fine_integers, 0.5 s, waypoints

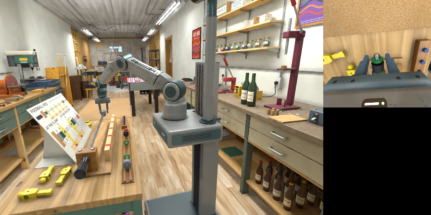R 484 -493 72, 0 1 -100, -100 8 0, 42. Base. Camera 408 988 457, -25 -93 -25, -96 27 -3
48447,-49328,7212,-21327,23030,120,4190,0,0,0

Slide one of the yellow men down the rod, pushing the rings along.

50331,-49357,10644,-24943,19472,-402,3790,0,1,0
